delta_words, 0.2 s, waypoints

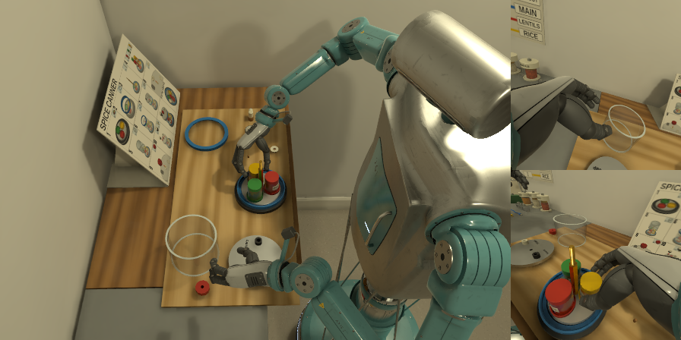R -11 1100 862, 17 83 -53, -96 2 -28, 52, tips 15 13 124, 24 81 126, 6 80 125. L -70 971 503, -41 57 71, 87 0 50, 50, tips 15 -14 125, 21 -79 125, 4 -80 125. Base. Camera 1180, -1 79 62, 100 1 0

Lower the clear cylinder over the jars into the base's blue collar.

R left 5 up 23 away 12 cw 1 open 1t500500500i500501500m500500500 L left 27 down 11 away 14 tipnear 1 cw 2 close 23t500487500i500512500m500512500 B500500500
